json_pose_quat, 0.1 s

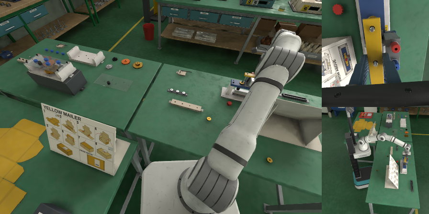R 630 -449 200, 0 0 -100, 93 -36 0, 24. Base. Head -2 53. Camera -3 147 764, 60 -2 -80, -4 -100 0
{"arm": {"position": [0.630, -0.449, 0.200], "rotation": [0.002, 0.826, 0.564, 0.001], "gripper": 0.024}, "base": [0.000, 0.000, 0.000], "head": [-0.036, 0.932]}

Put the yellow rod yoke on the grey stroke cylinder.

{"arm": {"position": [0.630, -0.448, 0.200], "rotation": [0.001, 0.825, 0.564, 0.002], "gripper": 0.036}, "head": [-0.034, 0.932]}
